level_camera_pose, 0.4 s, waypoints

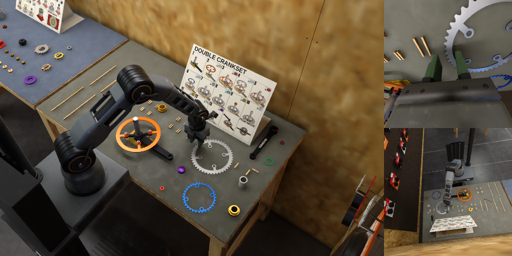R 20 1231 929, 0 100 0, 80 -1 -60, 31. Base. Camera 1273, 0 78 63, 100 0 0
R505808482500600500580499440031 B500500500

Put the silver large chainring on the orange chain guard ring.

R505816481500600500580500439031
